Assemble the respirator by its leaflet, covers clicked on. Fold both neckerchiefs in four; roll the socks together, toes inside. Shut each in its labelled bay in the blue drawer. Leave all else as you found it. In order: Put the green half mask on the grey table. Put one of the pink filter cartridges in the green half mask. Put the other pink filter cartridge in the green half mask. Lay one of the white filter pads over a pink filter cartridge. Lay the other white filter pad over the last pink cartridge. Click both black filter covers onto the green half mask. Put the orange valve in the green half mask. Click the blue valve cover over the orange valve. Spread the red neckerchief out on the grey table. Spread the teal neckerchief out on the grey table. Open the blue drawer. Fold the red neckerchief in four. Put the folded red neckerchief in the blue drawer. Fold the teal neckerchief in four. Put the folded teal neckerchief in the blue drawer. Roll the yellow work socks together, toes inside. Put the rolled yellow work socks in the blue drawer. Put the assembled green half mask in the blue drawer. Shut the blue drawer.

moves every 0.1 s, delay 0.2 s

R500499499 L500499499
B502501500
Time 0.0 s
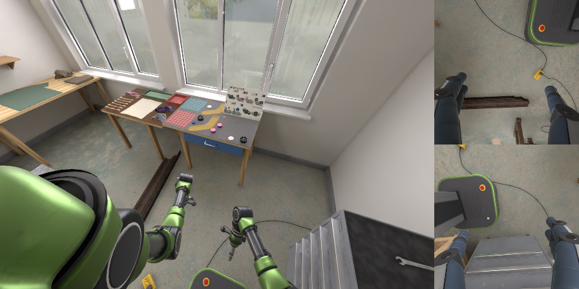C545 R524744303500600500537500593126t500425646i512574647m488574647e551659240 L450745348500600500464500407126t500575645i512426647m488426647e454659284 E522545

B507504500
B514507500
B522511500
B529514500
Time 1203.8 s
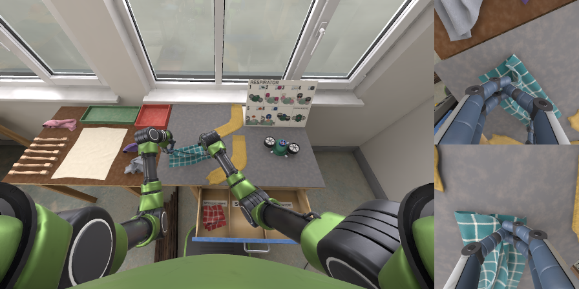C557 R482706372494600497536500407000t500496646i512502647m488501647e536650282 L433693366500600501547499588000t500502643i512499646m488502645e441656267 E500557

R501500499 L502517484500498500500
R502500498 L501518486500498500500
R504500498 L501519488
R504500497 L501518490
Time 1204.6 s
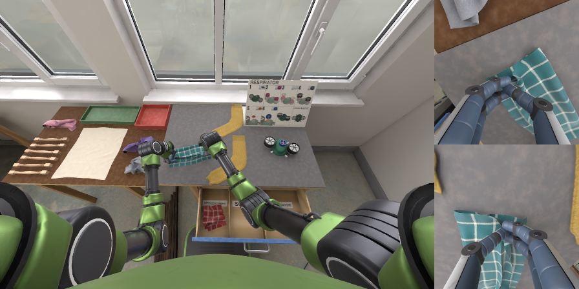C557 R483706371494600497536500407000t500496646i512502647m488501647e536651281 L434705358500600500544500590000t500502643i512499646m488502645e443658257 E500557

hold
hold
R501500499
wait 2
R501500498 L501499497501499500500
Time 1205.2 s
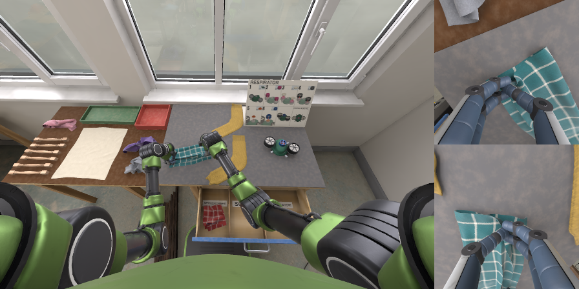C557 R484706371494600497536500407000t500496646i512502647m488501647e537651281 L434706357500600500544500590000t500502643i512499646m488502645e443658257 E500557

R501500498501501500500 L501500496
R502500497501502500500 L501500494500498500500
R502500497501503499500 L500500493500498500500
R503500496500503499500 L500499492500497500500
R503500496500503499500 L500500491500497500500
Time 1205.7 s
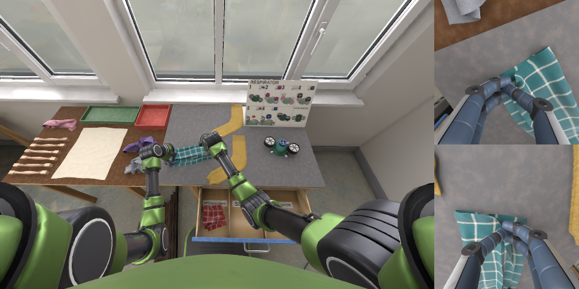C557 R484706371494600498535500406000t500496646i512502647m488501647e537651280 L434706356500600500542499591000t500502643i512499646m488502645e443658255 E500557

R503501496500503499500 L501500492
R502501496 L501500492500498500500
R502500497500502500500 L501499494
R502500497500502500500 L500499495500498501500
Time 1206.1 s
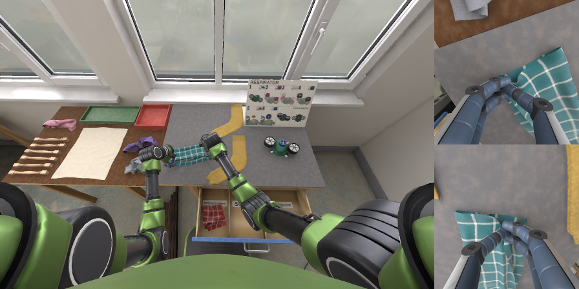C557 R485706370495600498532500405000t500496646i512502647m488501647e537651279 L434707353500600500540499592000t500502643i512499646m488502645e444658252 E500557

hold
hold
L501500499500500500500
hold
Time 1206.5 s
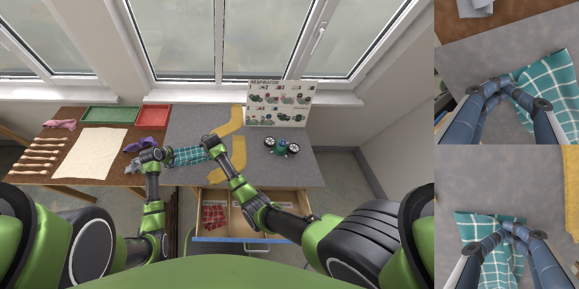C557 R485706369494600498530500405000t500496646i512502647m488501647e537652279 L434706352500600500538500593000t500502643i512499646m488502645e444658251 E500557

hold
L500499499
hold
R501501500 L500500499
L500501499
L500502499
hold
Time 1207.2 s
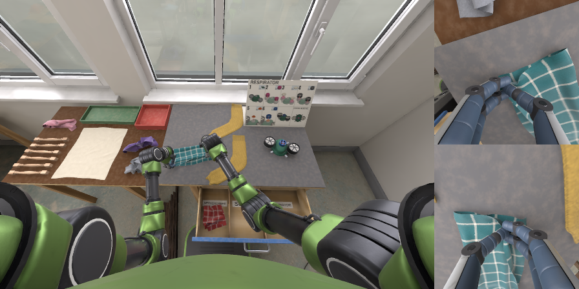C557 R485706369494600498530500405000t500496646i512502647m488501647e537652279 L434707352500600500538500592000t500502643i512499646m488502645e444658251 E500557

L501502499
R501501499
Rm500480488 L501502499
hold
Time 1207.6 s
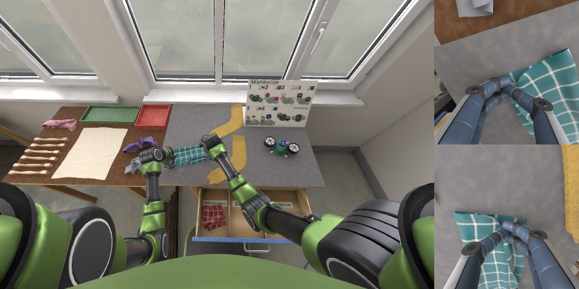C557 R485706369494600498530500405000t500496646i512502647m488501647e537652279 L434707352500600500538500593000t500502643i512499646m488502645e444658251 E500557

L500502499
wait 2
L501502498
R500501499500499499500 L502501495500498500500
L503501491499497500500
R500501499500498499500 L504501487499496500500
R500501499500498499500 L504501485499495500500
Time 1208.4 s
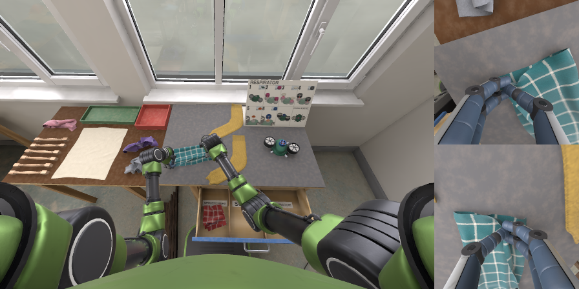C557 R485706369495600499530500405000t500496646i512502647m488501647e537652279 L434708352500600501537499593000t500502643i512499646m488502645e444658250 E500557

R499501499500497500500 L504501484500495500500
R499501498 L505501483500494500500
R499500498500497500500 L506501482500494500500
L506501482499493500500
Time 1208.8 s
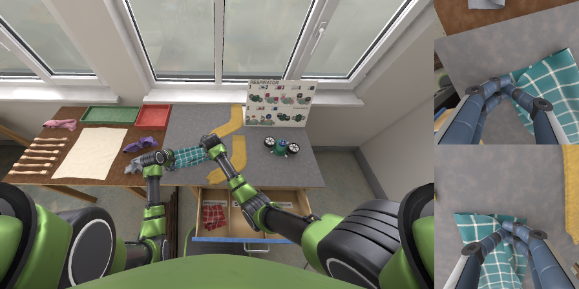C557 R484706369495600499533500406000t500496646i512502647m488501647e537652279 L435707347500600500532500595000t500502643i512499646m488502645e445658245 E500557

R499501498500497499500 L506501483499494500500
R499501499500497500500 L507501483499494500500
R499501499500497500500 L508501483500494500500
R500501499500497500500 L508501483500494500500
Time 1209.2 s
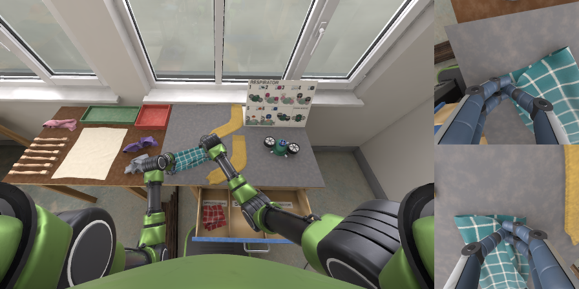C557 R484706369496600498535500407000t500496646i512502647m488501647e537652279 L437707342500600500525500597000t500502643i512499646m488502645e446657239 E500557

R500501499 L508501485500494500500
R500501499500498500500 L506501487500495500500
L505501490500496500500
R500501499500499500500 L503501492500497500500
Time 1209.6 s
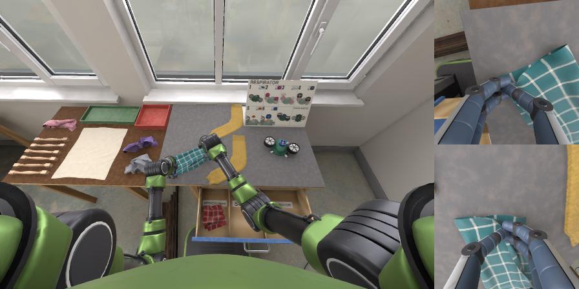C557 R484706369496600498538500408000t500496646i512502647m488501647e537652279 L440707337500600500518500598000t500502643i512499646m488502645e446657233 E500557

hold
hold
hold
hold
